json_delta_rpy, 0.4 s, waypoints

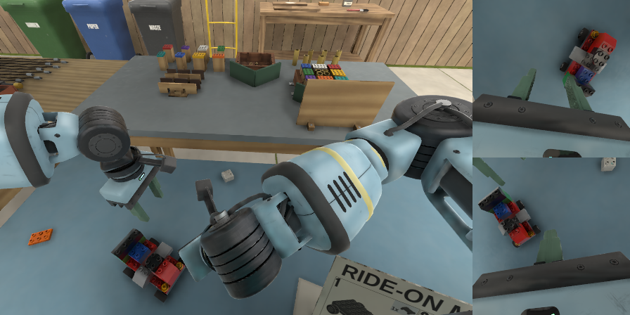R 380 32 882, 45 28 -85, 53 -85 1, 0. L 477 156 877, -3 -7 -100, -93 37 0, 54. Base. Head -7 46. Camera 201 -10 1295, 69 -8 -72, -12 -99 0

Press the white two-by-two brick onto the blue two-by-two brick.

{"right": {"position": {"x": 13.5, "y": -149.0, "z": 56.6}, "rotation": {"roll": -8.3, "pitch": 12.9, "yaw": -14.4}, "grip": 0.01}, "left": {"position": {"x": 103.5, "y": -116.3, "z": -35.8}, "rotation": {"roll": -7.9, "pitch": 2.7, "yaw": 24.7}}, "base": {"forward": -0.1, "left": 0.1, "turn_left": 0.0}, "head": {"pan": 0.1, "tilt": 0.0}}
